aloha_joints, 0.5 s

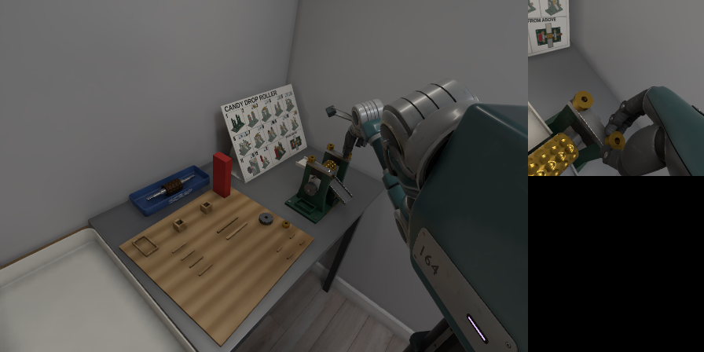R joints -32 9 96 109 12 -86 35, -106 -636 198, 1 -2 -100, -48 -88 1, 16, tips 17 32 124, 23 58 125, 7 68 127, -10 42 56, -22 42 50. Torso joints 845. Base. Camera 351 146 703, -18 -78 -60, -98 14 11
[-0.550, 0.159, 1.671, 1.907, 0.214, -1.497, 0.614, 0.17, 0.017, 0.032, 0.124, 0.023, 0.058, 0.125, 0.007, 0.068, 0.127, -0.010, 0.042, 0.056, -0.022, 0.042, 0.050, 0.845, 0.000, 0.000, 0.000]

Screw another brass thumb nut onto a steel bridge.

[-0.583, 0.158, 1.687, 2.007, 0.303, -1.578, 0.545, 0.37, 0.016, 0.022, 0.124, 0.024, 0.072, 0.125, 0.007, 0.073, 0.125, -0.010, 0.040, 0.062, -0.021, 0.040, 0.055, 0.845, 0.000, 0.000, -0.002]
